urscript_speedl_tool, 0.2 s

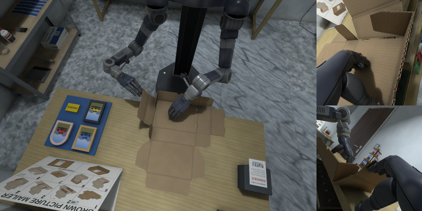R -131 788 419, 54 65 -53, 50 -76 -42, 82, tips 15 0 126, 20 94 128, 4 101 126, -12 101 122, -27 97 106. L 93 852 334, -1 100 -1, 81 2 58, 88, tips 15 5 124, 21 -98 125, 4 -98 125, -12 -99 122, -28 -99 105. Base. Camera 1668, -2 92 39, 100 2 0

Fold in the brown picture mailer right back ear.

speedl(in_tool([0.022, 0.129, 0.051, -0.15, 0.40, -0.57]), a=5) # right
rq_move(75) # right
set_thumb([0.000, 0.027, 0.003]) # right
set_index([-0.001, -0.015, 0.003]) # right
set_middle([0.000, -0.010, 0.001]) # right
set_ring([0.000, -0.007, 0.000]) # right
set_little([0.000, 0.000, 0.000]) # right
speedl(in_tool([0.000, 0.000, 0.000, 0.00, 0.00, 0.00]), a=5) # left
rq_move(23) # left
set_thumb([0.000, 0.000, 0.000]) # left
set_index([0.000, 0.000, 0.000]) # left
set_middle([0.000, 0.000, 0.000]) # left
set_ring([0.000, 0.000, 0.000]) # left
set_little([0.000, 0.000, 0.000]) # left
set_base([0.000, 0.000, 0.00])
